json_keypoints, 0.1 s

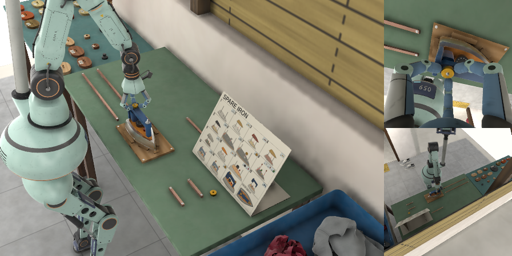R 281 -74 127, 0 1 -100, -24 -97 -1, 29, tips 0 -23 133, 19 11 132, -19 12 132. Base. Camera -293 -1497 1246, 40 67 -63, 86 -51 0
{"arm": {"points": [280.4, -74.5, 246.6, 286.4, -50.2, 126.7, 274.7, -97.4, 126.4], "thumb": [0.0, -22.7, 132.7], "index": [19.4, 10.6, 132.3], "middle": [-18.8, 11.7, 132.4]}, "base": [0.0, 0.0, 0.000]}

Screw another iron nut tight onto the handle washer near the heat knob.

{"arm": {"points": [280.4, -74.5, 246.5, 285.5, -54.3, 126.7, 275.7, -93.2, 126.4], "thumb": [0.0, -17.7, 132.7], "index": [15.4, 8.6, 132.3], "middle": [-14.7, 8.8, 132.4]}, "base": [0.1, -0.2, 0.000]}
